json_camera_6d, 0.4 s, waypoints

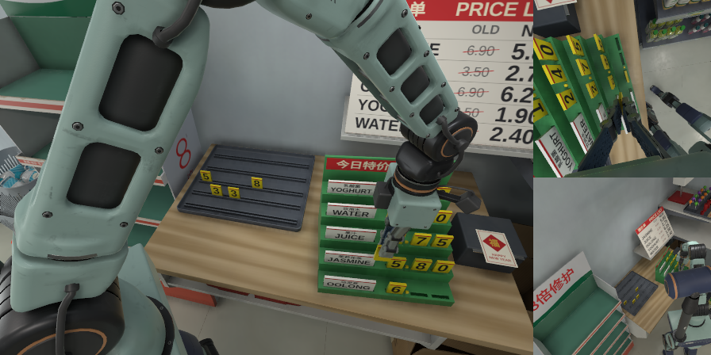R 241 139 572, 5 73 69, -15 68 -71, 5. Base. Camera 658, -5 -73 -68
{"arm": {"position": [0.241, 0.139, 0.572], "rotation": [0.987, 0.067, -0.147, -0.153, 0.684, -0.713], "gripper": 0.005}, "base": [0.000, 0.000, 0.000]}

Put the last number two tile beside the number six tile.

{"arm": {"position": [0.322, 0.188, 0.571], "rotation": [0.987, 0.052, -0.149, -0.144, 0.684, -0.715], "gripper": 0.000}, "base": [0.000, 0.000, 0.000]}
